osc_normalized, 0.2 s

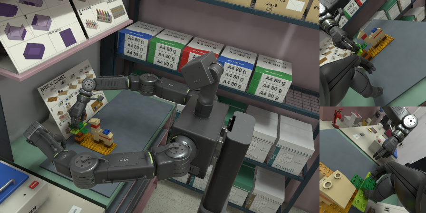R 620 17 132, 0 0 -100, 1 100 0, 27, tips 12 20 104, 20 58 105, 5 59 106, -8 36 47, -18 35 43. L 601 199 104, 0 0 -100, -1 100 0, 44, tips 12 -11 104, 20 -67 105, 5 -67 105, -8 -34 55, -18 -32 49. Base. Camera -49 920 1024, 24 -80 -56, -92 -38 14

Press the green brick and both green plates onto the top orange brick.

[-0.002, 0.001, -0.033, 0.000, 0.000, 0.000, 0.71, 0.000, 0.000, 0.000, 0.000, 0.000, 0.000, 0.000, 0.000, 0.000, 0.000, 0.000, 0.000, 0.000, 0.000, 0.000, 0.000, 0.000, 0.000, 0.000, 0.000, 0.000, -0.09, 0.000, 0.000, 0.000, 0.000, 0.000, 0.000, 0.000, 0.000, 0.000, 0.000, 0.000, 0.000, 0.000, 0.000, 0.000, 0.000, 0.000, 0.000]
